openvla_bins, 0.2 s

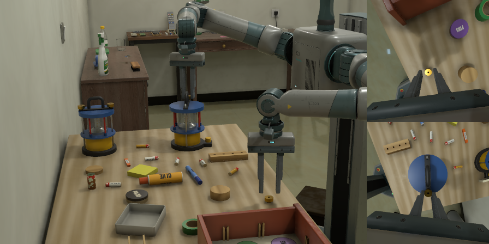R 19 -105 2038, 3 95 30, -97 -5 25, 24. L 251 193 1524, 3 95 30, -100 0 9, 36. Base. Camera 688, -3 -96 -30

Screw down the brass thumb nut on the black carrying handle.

130 128 127 130 190 147 42 128 128 128 128 128 128 73 128 128 128
